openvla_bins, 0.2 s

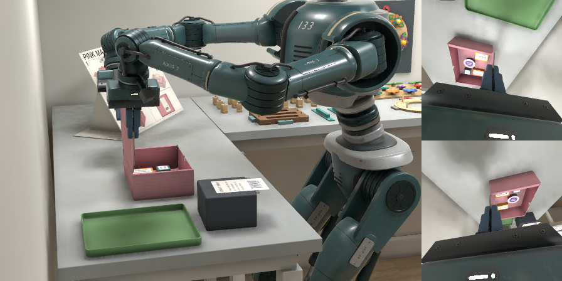R -236 -66 1849, 11 97 -24, 98 -6 21, 3. L -175 -19 1578, -6 87 50, -97 6 -22, 2. Base. Camera 1384, -2 -96 -27

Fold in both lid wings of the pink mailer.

128 128 128 128 129 128 0 128 128 128 128 127 128 0 128 128 128
